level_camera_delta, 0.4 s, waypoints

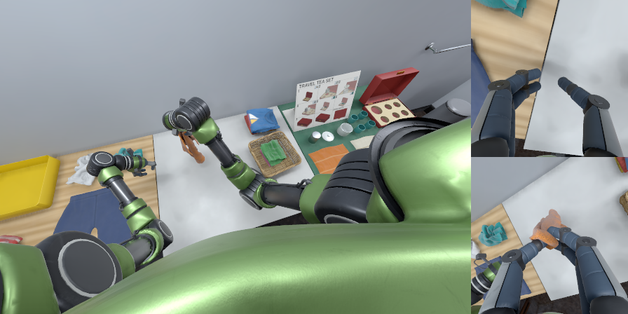R -212 552 390, -11 93 36, 99 14 -8, 0, tips 0 -6 145, 12 5 146, -12 8 147. L -450 774 300, -4 99 14, 90 -3 44, 26, tips 0 22 146, 12 -21 147, -12 -21 147. Base. Camera 1682, 0 90 44, 100 0 0

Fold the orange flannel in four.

R501500501500500500501t500528482i500478488m500476487 L500500500499500500501t500500500i500500500m500500500 B500500500
